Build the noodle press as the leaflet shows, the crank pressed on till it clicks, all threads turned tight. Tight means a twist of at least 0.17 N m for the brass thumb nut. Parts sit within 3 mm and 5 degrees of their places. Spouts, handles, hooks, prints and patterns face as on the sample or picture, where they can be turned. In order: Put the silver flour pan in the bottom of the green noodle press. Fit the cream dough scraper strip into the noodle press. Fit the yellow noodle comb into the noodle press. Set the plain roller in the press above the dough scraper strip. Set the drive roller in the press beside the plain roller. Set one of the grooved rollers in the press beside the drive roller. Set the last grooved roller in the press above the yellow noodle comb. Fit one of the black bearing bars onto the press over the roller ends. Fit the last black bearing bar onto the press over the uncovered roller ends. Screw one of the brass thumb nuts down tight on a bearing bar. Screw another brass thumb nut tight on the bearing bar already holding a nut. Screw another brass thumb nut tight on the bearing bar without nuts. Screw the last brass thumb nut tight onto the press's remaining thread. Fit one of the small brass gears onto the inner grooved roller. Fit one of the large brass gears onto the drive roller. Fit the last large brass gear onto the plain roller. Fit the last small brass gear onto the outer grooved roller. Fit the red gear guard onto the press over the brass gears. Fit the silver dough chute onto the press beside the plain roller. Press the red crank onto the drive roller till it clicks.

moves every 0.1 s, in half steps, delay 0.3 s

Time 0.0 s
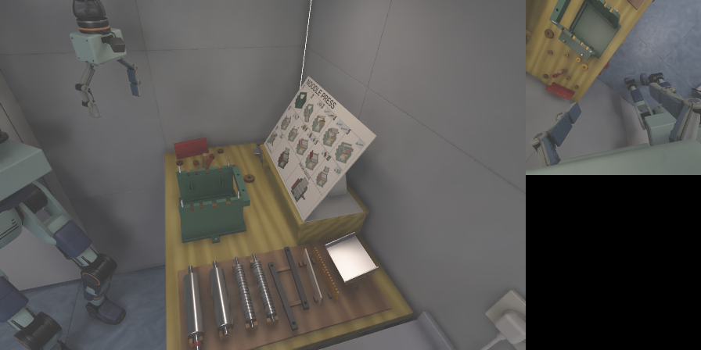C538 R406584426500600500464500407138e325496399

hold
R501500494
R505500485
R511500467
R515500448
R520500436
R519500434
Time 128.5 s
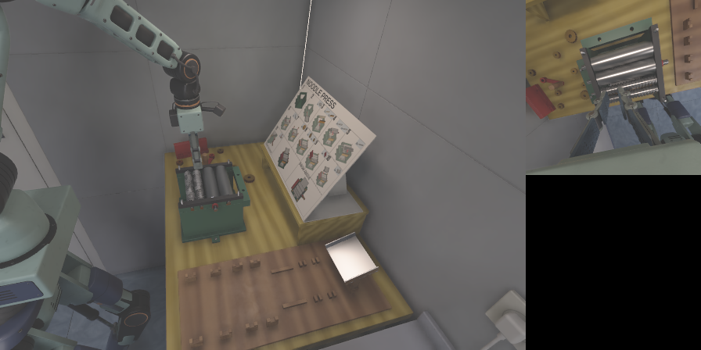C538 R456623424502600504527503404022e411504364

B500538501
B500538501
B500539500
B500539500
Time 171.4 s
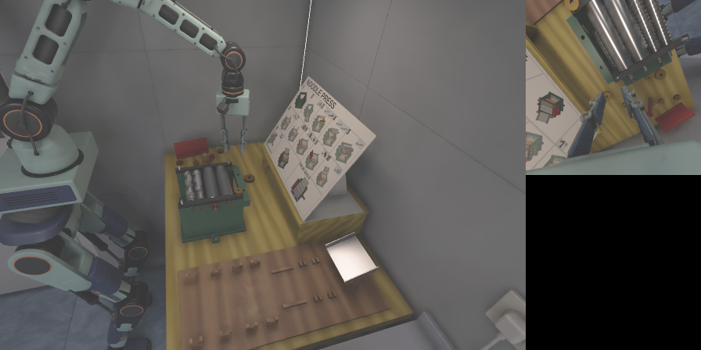C538 R481628451500600499401500486038e409513430

R491576569503430499500
R491574565502432501500
R490572562500434500500
R493562554501444498500
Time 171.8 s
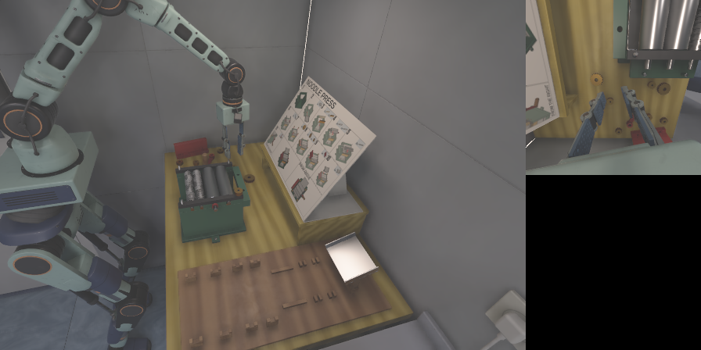C538 R479644466500600499422499437038e417521435

R494548545501456498500
R497532528501470498500
R497520517503482499500
R499508506502492501500
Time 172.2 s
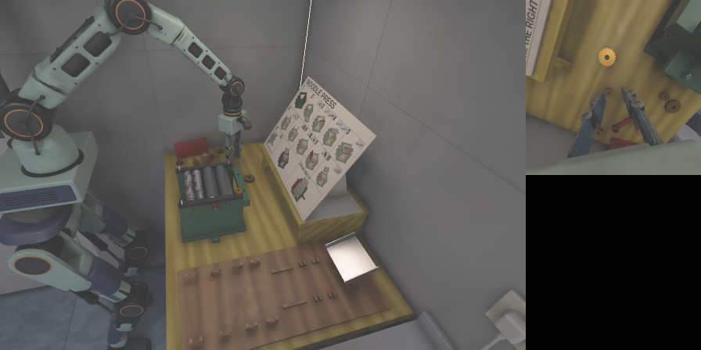C538 R478657477500600499455499411038e424530440

R500500500500498500500
hold
R500500500
hold
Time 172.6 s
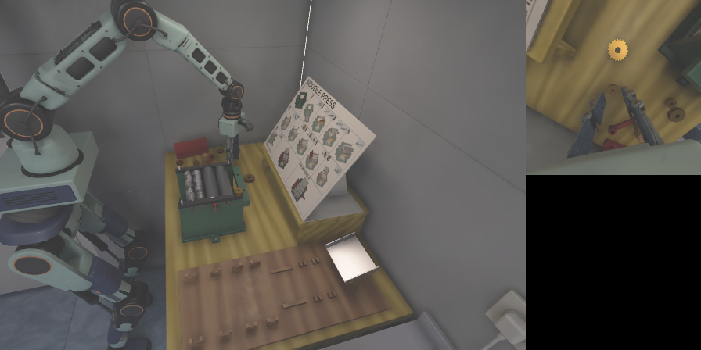C538 R478660480500600499463499407038e425532441

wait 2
R500510500
R502522501500502500500
R502530501
R502530501500502500500
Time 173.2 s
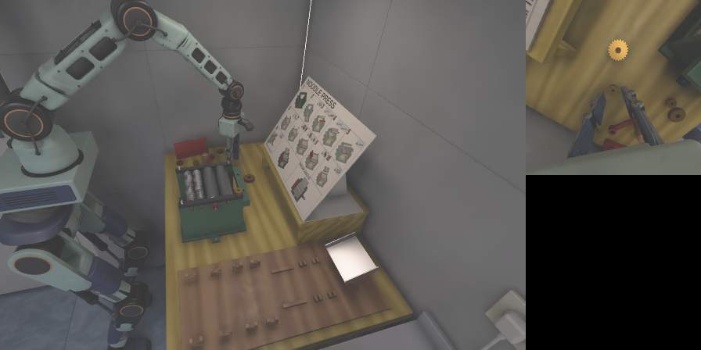C538 R478660480500600499463500407038e425533441

R500526500
R500522500
R500512500
hold
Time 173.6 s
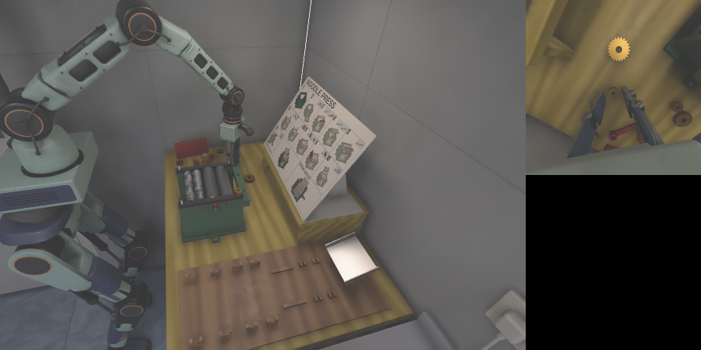C538 R478666480500600499462499408038e427536443

hold
R500500500500500500473
hold
hold
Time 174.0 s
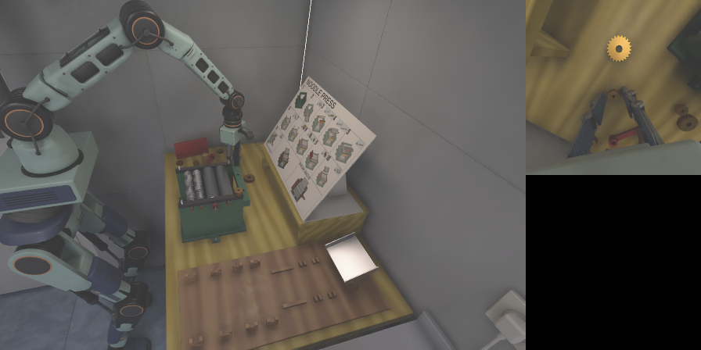C538 R478668480500600499462499408038e427537443

hold
hold
hold
hold
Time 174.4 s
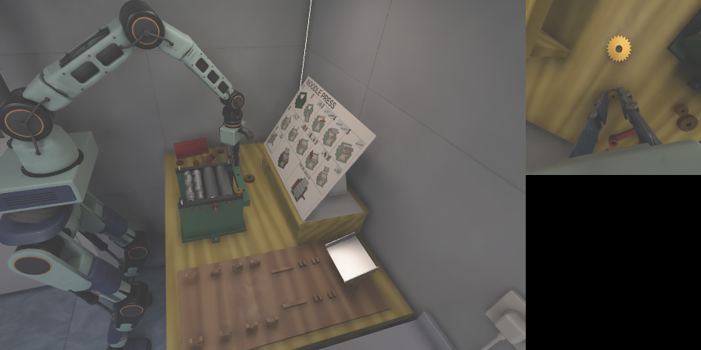C538 R478668480500600499462499408024e428537443

hold
R500488500
R500472500
R498458496500496500500
R497450489500490500500
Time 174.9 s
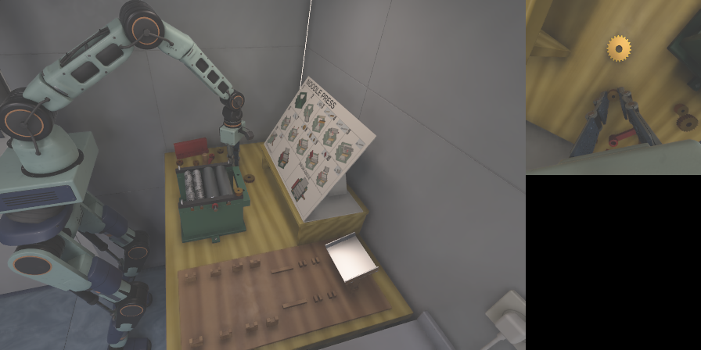C538 R478668480500600499462499408023e427537443

R495444478499482502500e485464467
R491436469499474502500e482458456
R486426458500464500500
R485414451500456500500
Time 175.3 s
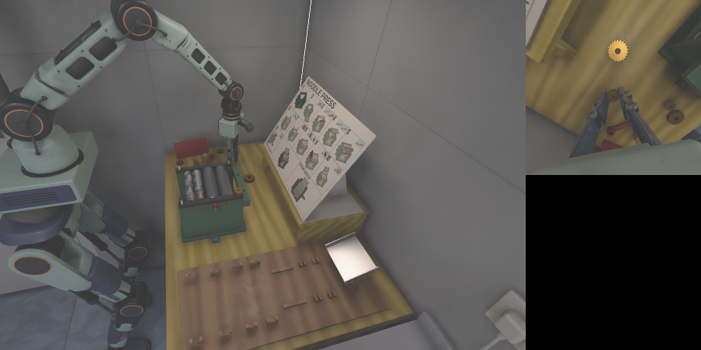C538 R477657478500600499469499405023e424530439

R483412443499450502500
R482416437499444502500
R479426431499438502500
R477434423499432502500
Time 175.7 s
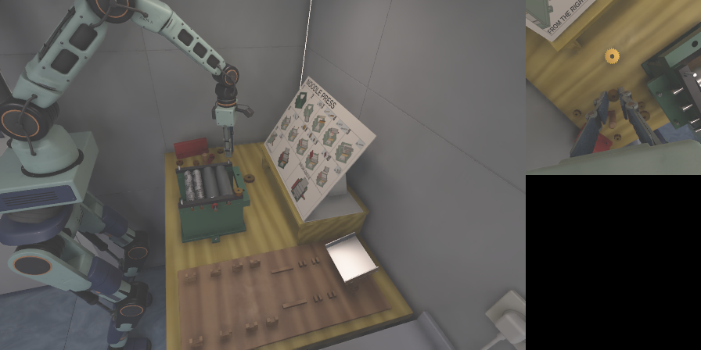C538 R474640467501600499500499400023e416518427

R474448416499426502500
R472462411499422502500
R472478411499420502500
R474490412499420502500
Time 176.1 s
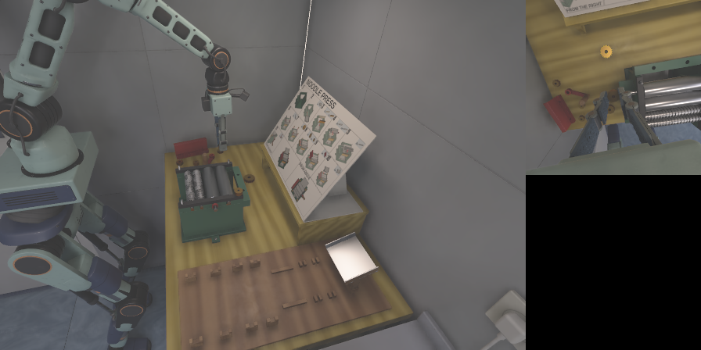C538 R469625451501600499548499413023e405508414

R474498412499420502500
R472500411499418502500
R472500408499416502500
R472500408500418500500
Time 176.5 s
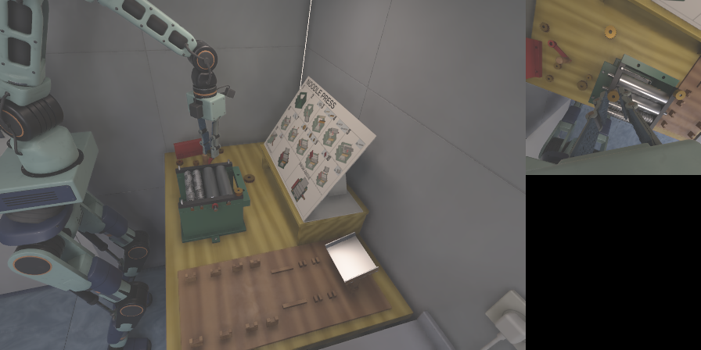C538 R463622431500600500589500455023e396503404

R472500408498418499500
R472500408498418499500
R473500413499422502500e470496468
R477500423499428502500
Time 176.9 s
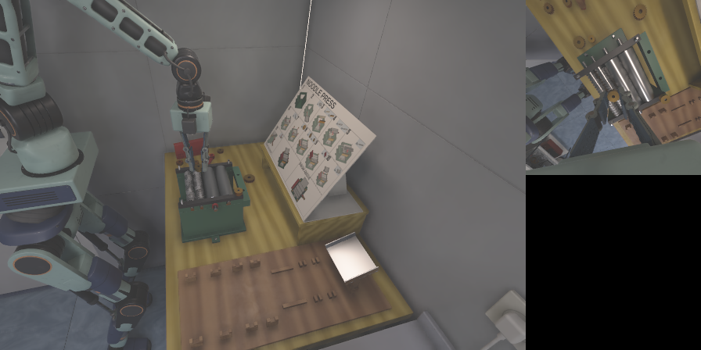C538 R456622411500600500599500515023e387501397

R480506436499442502500
R486512454498458499500
R492520474498474499500
R497522489500488500500
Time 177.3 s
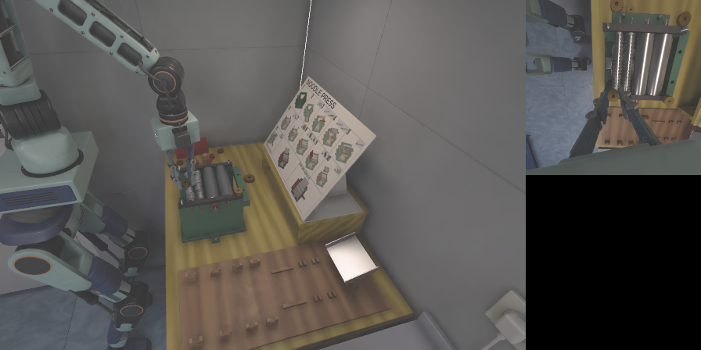C538 R451623394499600500578501563023e382500391

R499514497
R500504500
hold
hold
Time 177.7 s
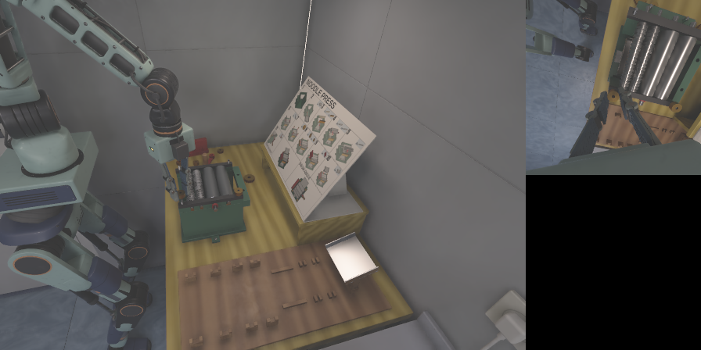C538 R450627391499600500570501572023e382501388

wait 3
R498504499
R499508497
R499508497
R500508500
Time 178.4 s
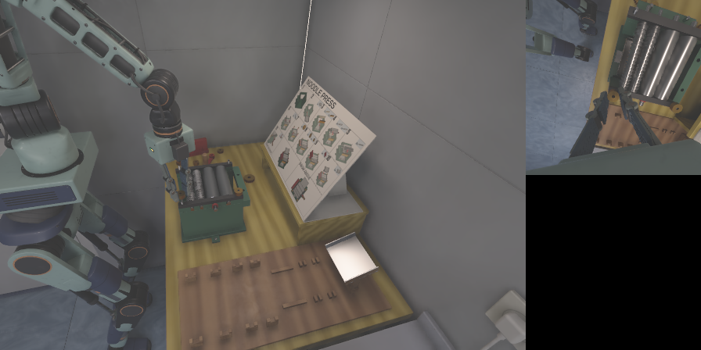C538 R450627391499600499570501572023e383501388

R499508502
R500508500
hold
hold
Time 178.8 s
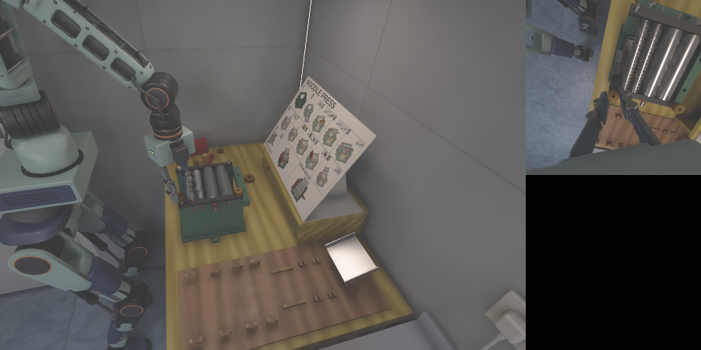C538 R449629391499600499570501572023e384502387

hold
R500502500
R500506500
R500510500
R500510500
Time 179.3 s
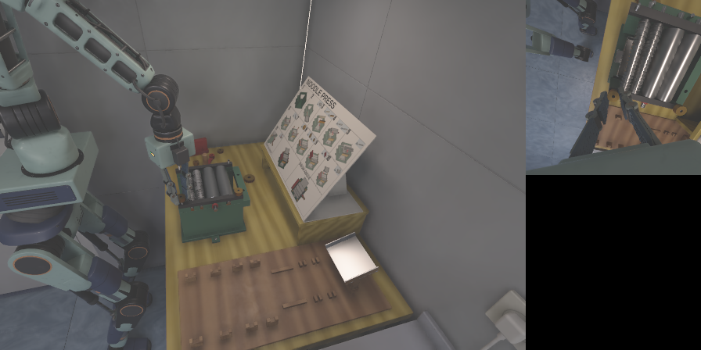C538 R449630391499600500570501572023e384502387

hold
hold
hold
R499502497500522500500
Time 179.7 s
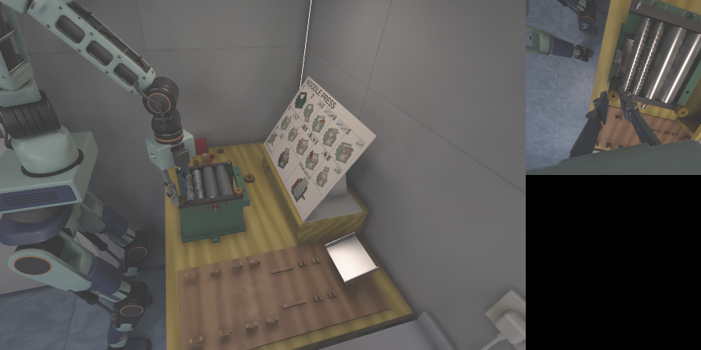C538 R449631391499600499570501572023e385503386

R501502498500548500500
R501502498500574500500
R501502498500596500500
R501502498500606500500
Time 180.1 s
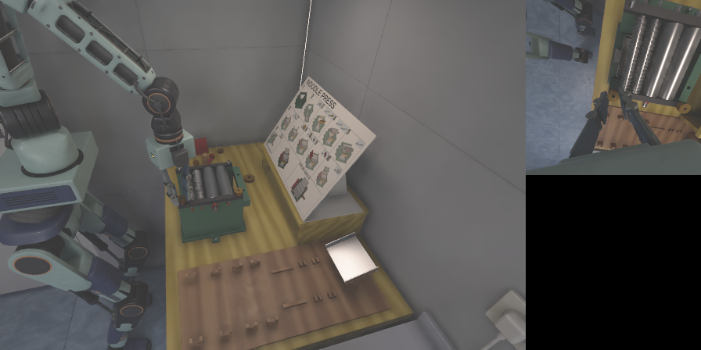C538 R449631391499600499581501559023e385502388

R501502498500608500500
R501502498500608500500
R501502498500608500500
R501502498500608500500
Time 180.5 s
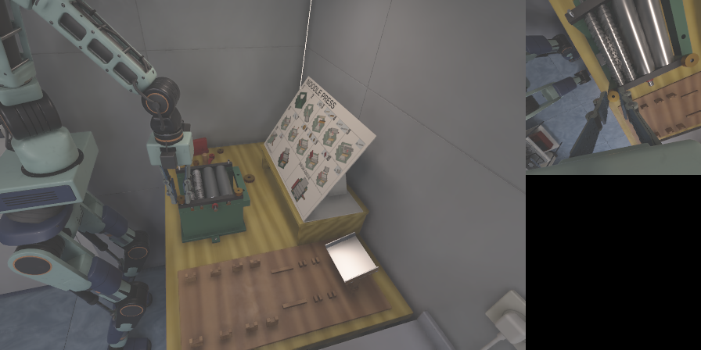C538 R449631391500600500599500488023e386501393

R501502498500608500500
R501502498500608500500e504500509
R501502498500608500500
R501502498500608500500
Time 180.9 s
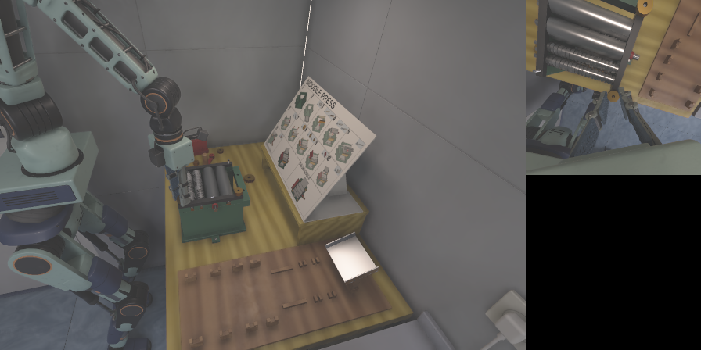C538 R450631391500600500560500420023e387501397

R501502498500608500500
R501502498500608500500
R501502498500606500500
R501502498500608500500
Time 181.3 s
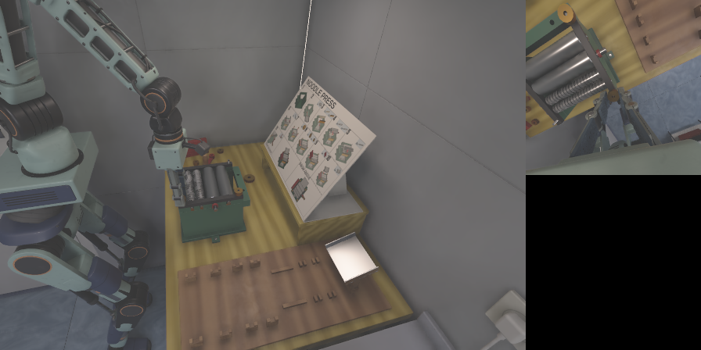C538 R450631391500600500484499401023e387500400

R501502498500608500500
R501502498500608500500
R501502498500608500500
R501502498500606500500e503500507
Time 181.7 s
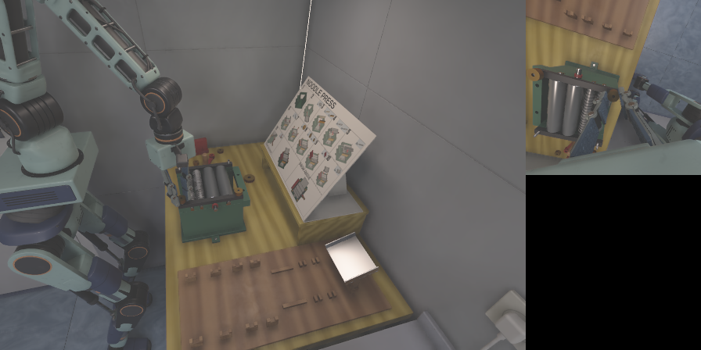C538 R450631391500600499424499435023e388500402

R500502500500606500500
R501502498500606500500
R501502498500608500500
R501502498500608500500
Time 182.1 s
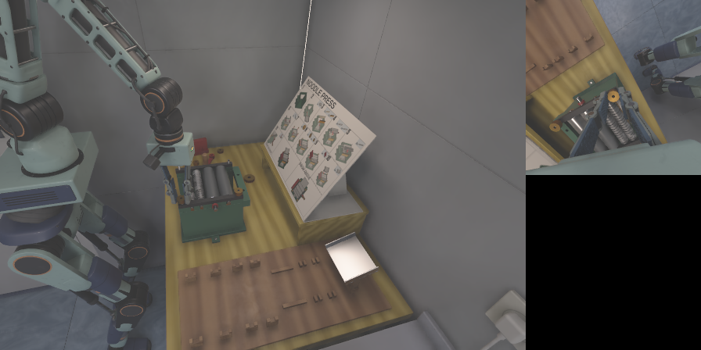C538 R450631391500600500402500519023e389500405

R500502500500606500500
R500502500500606500500
R500502500500604500500
R501502498500584500500
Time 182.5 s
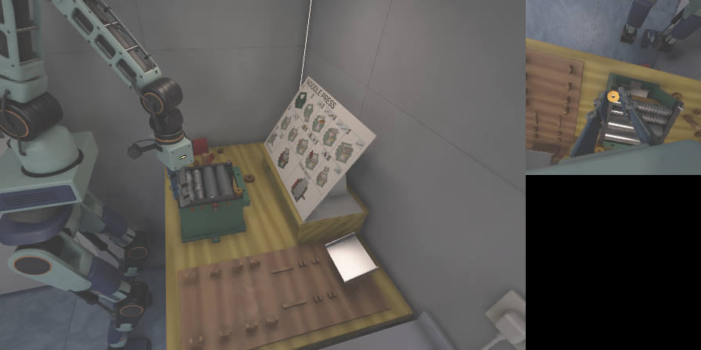C538 R450631391500600500445500584023e389500408

R501502498500562500500e502500501
R500502500500532500500
hold
hold
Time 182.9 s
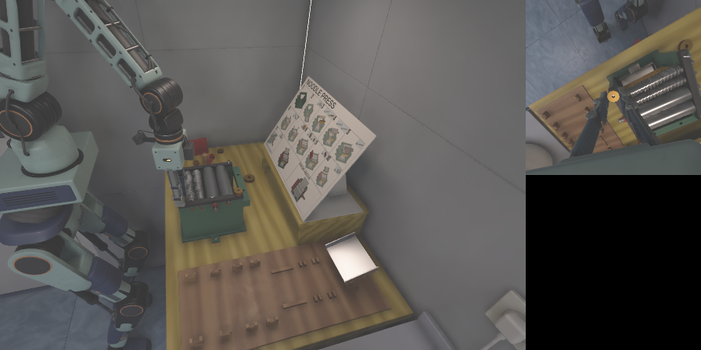C538 R450631391500600500506500600023e390501410

R501502498500478500510
R501500498500452500500
R500500500500426500500
R499500502500406500500
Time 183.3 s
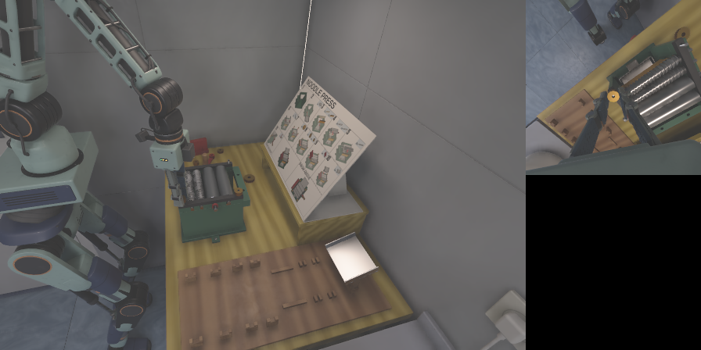C538 R450631391500600500505500600026e390501410

R498500499500400500500
R500500500500398500500
R500500500500396500500
R500500500500396500500
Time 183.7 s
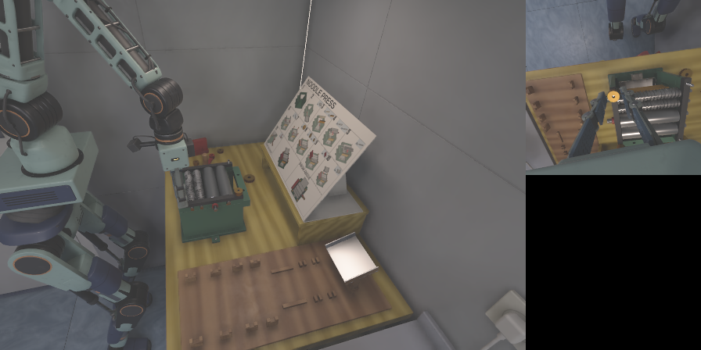C538 R450631391500600500444500583033e389500408

R500500500500398500500
R500500500500398500500
R500500500500398500500
R500500500500396500500
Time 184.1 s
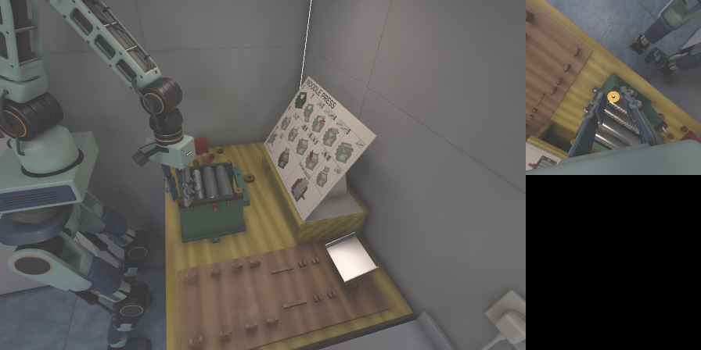C538 R450631391500600499402500519033e389500405

R500500500500396500500
R500500500500398500500
R501500498500398500500
R500500500499396502500e498502480
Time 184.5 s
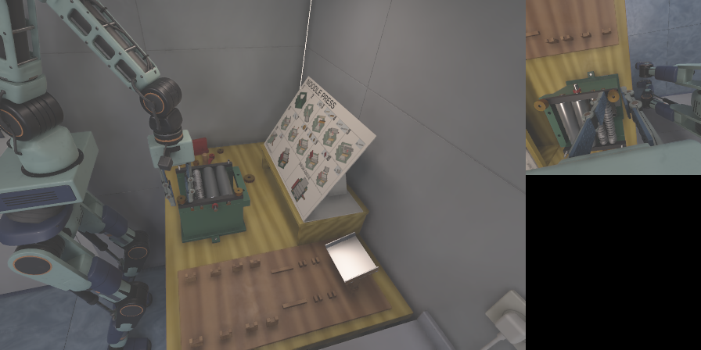C538 R450631391500600499416500445033e388500403

R500500500499396502500
R500500500500398500500
R500500500502398501500
R500500500500398500500
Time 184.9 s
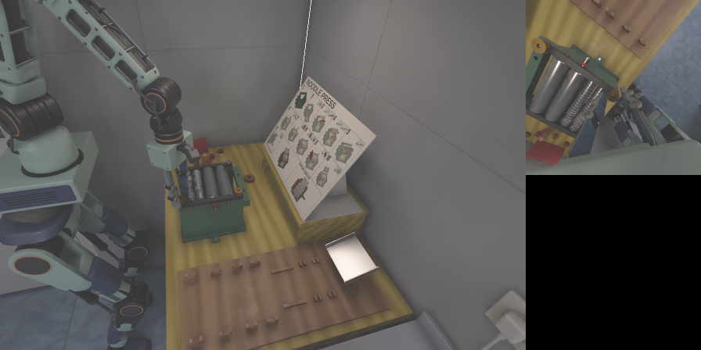C538 R450631391500600499479499402034e387501399

R500500500500396500500
R500500500500396500500
R500500500500398500500
R500500500500398500500
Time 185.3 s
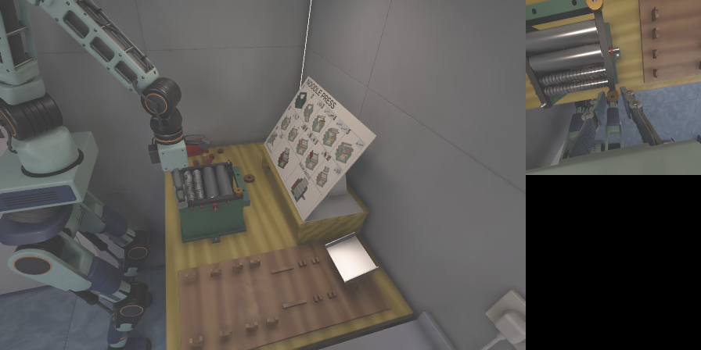C538 R450631391500600499545499411034e387501397

R498500499500396500500
R500500500500398500500
R500500500500396500500
R500500500500400500500
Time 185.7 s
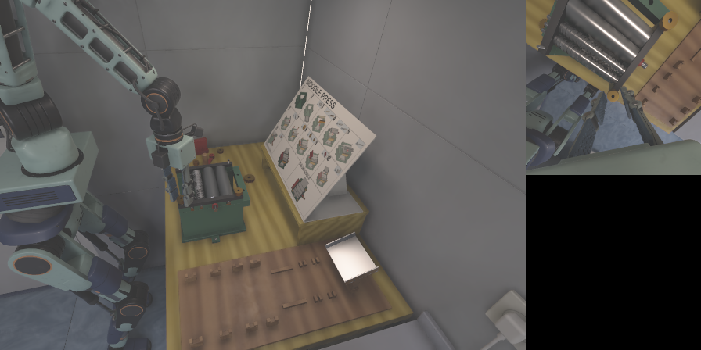C538 R450631391500600499597500477033e386501393

R500500500500418500500e497506477
R500500500500446500479
R500500500500490500500
R500500500500534500500
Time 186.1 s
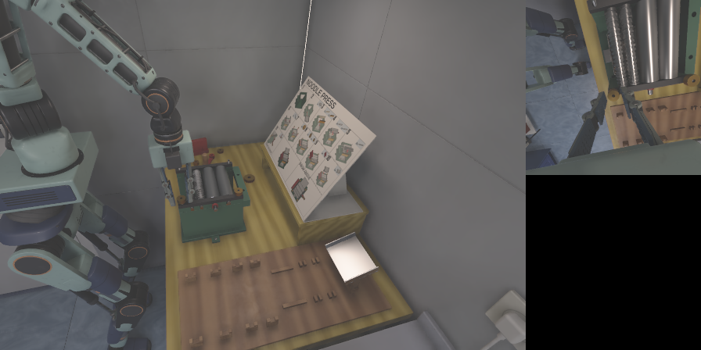C538 R449631390499600499589501547034e385502389

R499500502500572500500
R499500502500594500500
R500500500500602500500
R500500500500602500500
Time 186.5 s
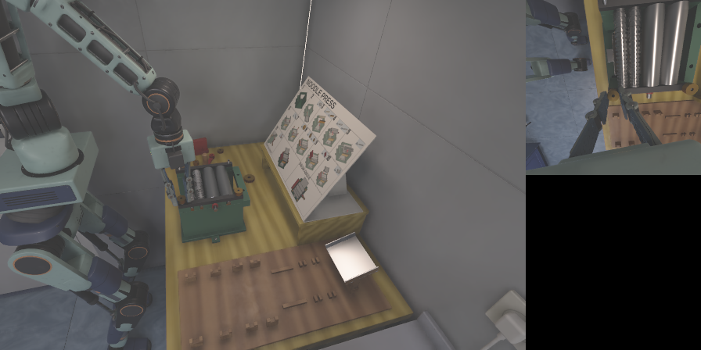C538 R450631390500600499596501530024e386502390

R500500500500602500500
R500500500500604500500
R502500501500602500500
R502500501500604500500
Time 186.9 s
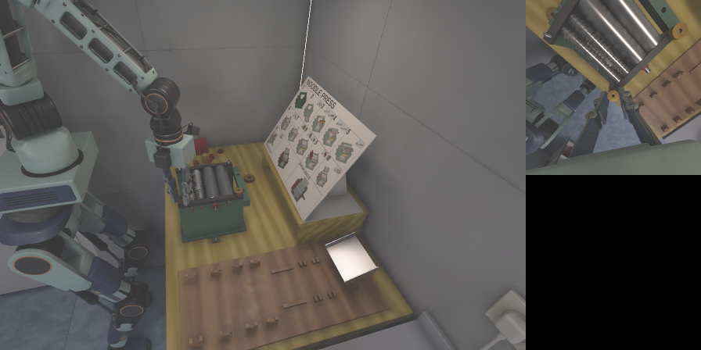C538 R449631391500600499589500455024e386501395

R503500499500604500500
R503500499500604500500e503500507
R503500499500602500500
R503500499501602498500
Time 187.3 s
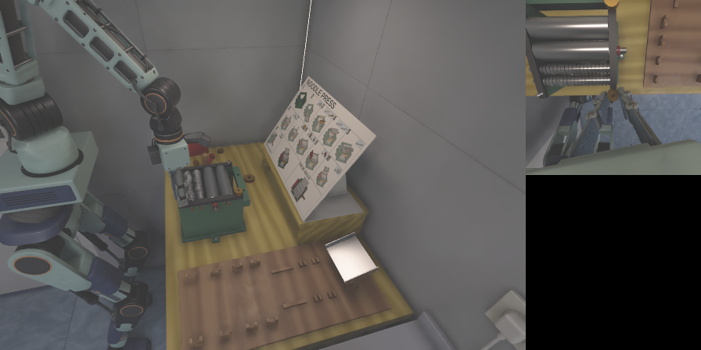C538 R449631391499600499531500405024e387501398

R503500499500604500500
R502500497500604500500
R502500497498602499500
R502500497498604499500
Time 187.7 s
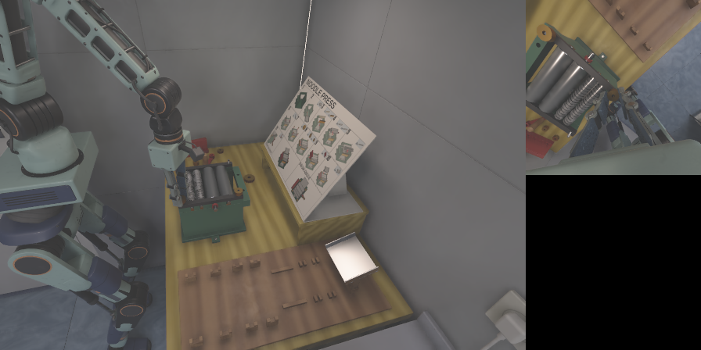C538 R449631391499600500456499410024e388501401

R502500497498604499500
R502500497498602499500
R500500496498604499500
R500500496500604500500
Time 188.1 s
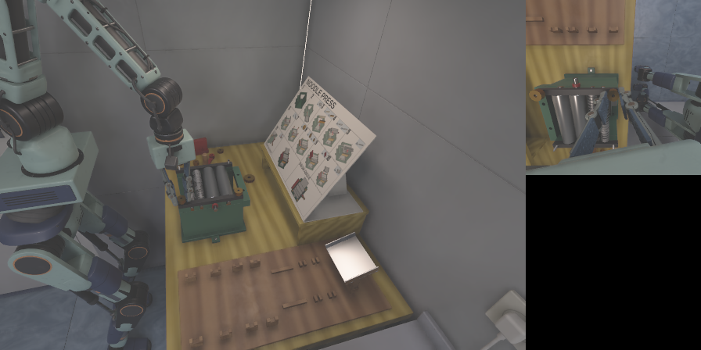C538 R449631391499600500406499466024e388500404

R500500496500604500500e501500505
R499500497498602499500
R499500497498604499500
R499500497500604500500
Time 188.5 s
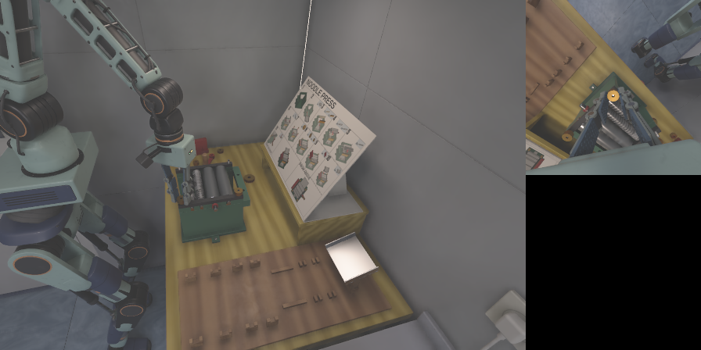C538 R450631391500600500409499542024e389500406

R498500496500604500500
R499500497499600502500
R498500499499582502500
R498500499500558500500
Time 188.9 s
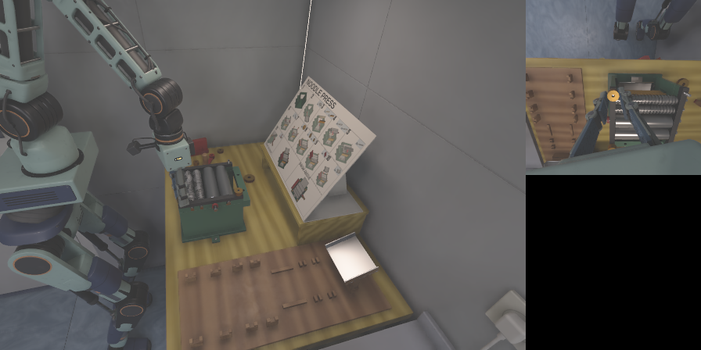C538 R450631391500600500465500594024e389500409

R498500499500532500500
hold
hold
hold
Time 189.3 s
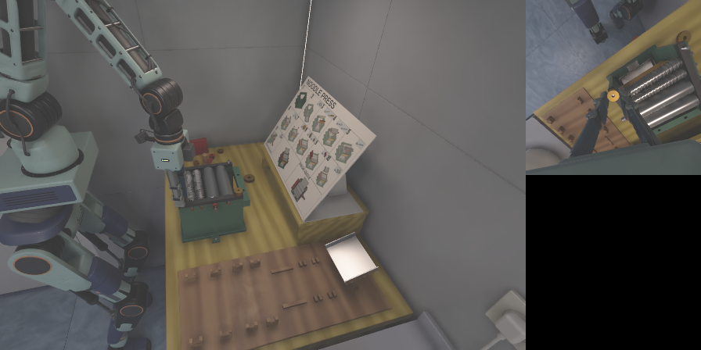C538 R450631391500600500510500599024e390501411

R498500499499478502510
R498500499499452502509
R498500499500426500500
R500500500500406500500
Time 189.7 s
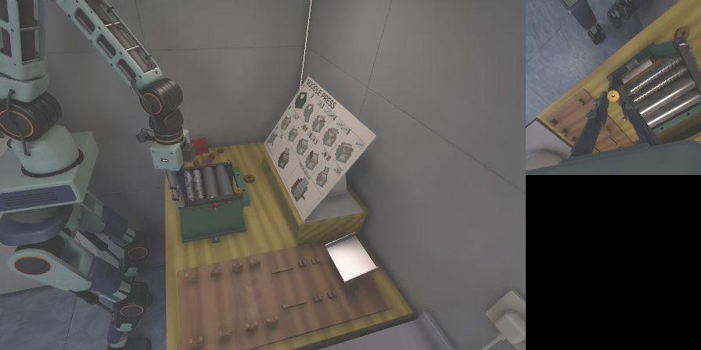C538 R450631391500600500505500600025e390501411

R500500500500398500500
R500500500500396500500
R500500500500398500500e495498481
R500500500500396500500
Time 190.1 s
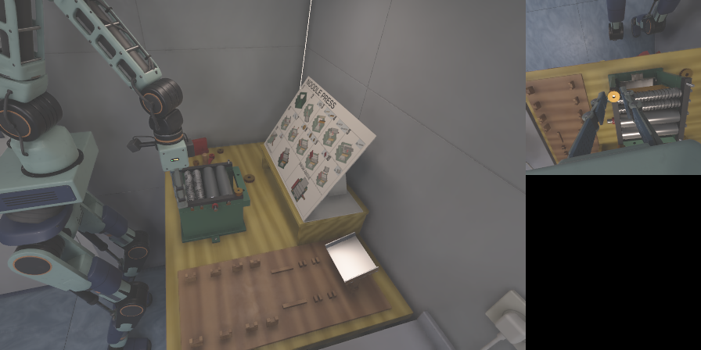C538 R450631391500600500444500583033e390501409

R501500498500398500500
R500500500500398500500
R500500500500396500500
R500500500500396500500
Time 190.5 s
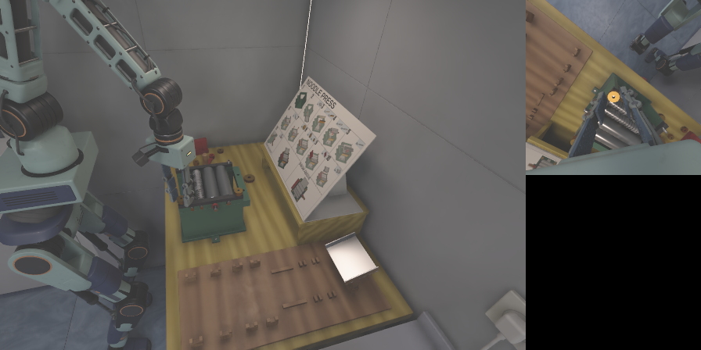C538 R450631391500600499402500520033e389500405

R500500500502398501500
R500500500502398501500
R500500500500398500500
R500500500500396500500
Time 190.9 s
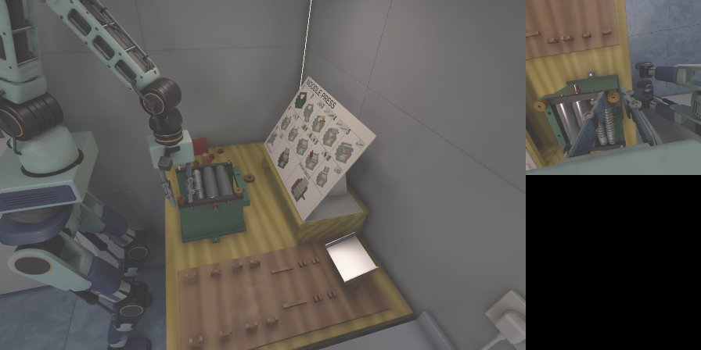C538 R450631391500600500416500445033e388500403

R500500500500396500500
R500500500500396500500
R499500502500398500500
R500500500500398500500
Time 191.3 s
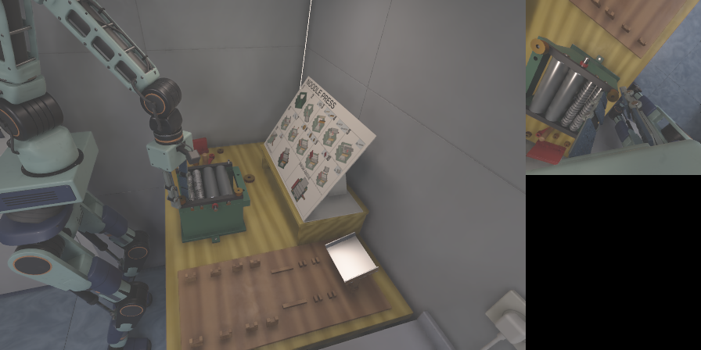C538 R450631390500600500479500402033e388501400

R500500500500396500500e496502479
R500500500500396500500
R500500500500398500500
R500500500500398500500
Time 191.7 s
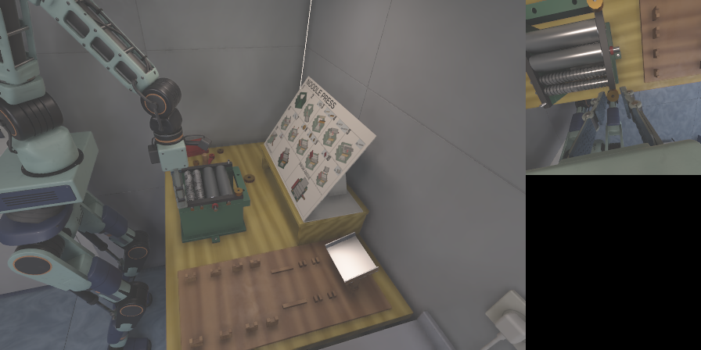C538 R450631391499600499554500416033e387501397

R500500500500398500500
R500500500500398500500
R500500500500396500500
R500500500500400500500
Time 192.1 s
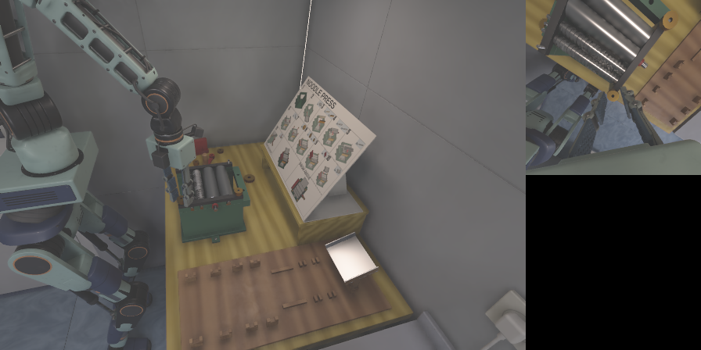C538 R449631391499600499597500477033e386501393

R500500500500418500500
R500500500500444500480
R502500501500490500500
R500500500500536500500
